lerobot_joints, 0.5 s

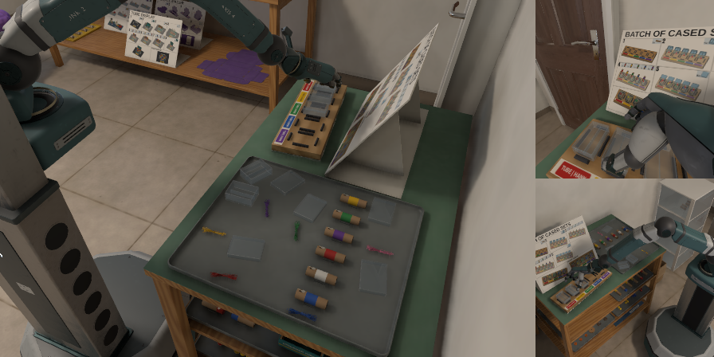R joints 46 56 81 -9 54, 606 -520 88, 65 3 -76, 5 -100 0, 52, tips 15 1 124, 15 92 125, 6 43 74. Torso joints 627. Base. Camera -452 -772 694, 68 28 -68, 38 -93 0
{"j1.pos": 46.3, "j2.pos": 55.9, "j3.pos": 80.9, "j4.pos": -9.2, "j5.pos": 54.5, "grip.pos": 54, "thumb_x.pos": 14.8, "thumb_y.pos": 1.2, "thumb_z.pos": 124.2, "index_x.pos": 14.6, "index_y.pos": 92.3, "index_z.pos": 125.5, "middle_x.pos": 6.3, "middle_y.pos": 43.2, "middle_z.pos": 74.0, "t1.pos": 627.0, "forward.pos": 0.0, "left.pos": 0.0, "turn_left.pos": 0.0}

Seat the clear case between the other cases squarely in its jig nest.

{"j1.pos": 46.4, "j2.pos": 60.2, "j3.pos": 79.3, "j4.pos": -12.1, "j5.pos": 54.6, "grip.pos": 54, "thumb_x.pos": 14.8, "thumb_y.pos": 0.8, "thumb_z.pos": 124.2, "index_x.pos": 14.7, "index_y.pos": 92.6, "index_z.pos": 125.5, "middle_x.pos": 6.3, "middle_y.pos": 43.2, "middle_z.pos": 73.3, "t1.pos": 627.1, "forward.pos": 0.0, "left.pos": 0.0, "turn_left.pos": 0.0}
